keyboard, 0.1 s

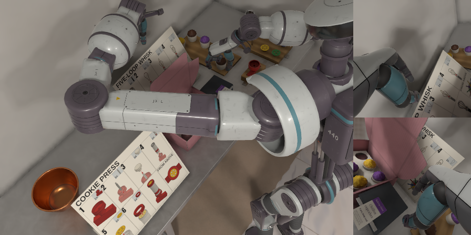R 70 1211 1138, -5 100 -2, -98 -5 18, 38, tips 21 18 153, 21 98 154, 8 54 92. L -247 995 1136, 0 100 0, 29 -1 -96, 14, tips 22 -33 153, 23 -82 154, 9 -54 93. Base. Camera 2159, -8 81 58, 99 10 0

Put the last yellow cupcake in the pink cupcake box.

R> a10 f1 w22 k1 e1
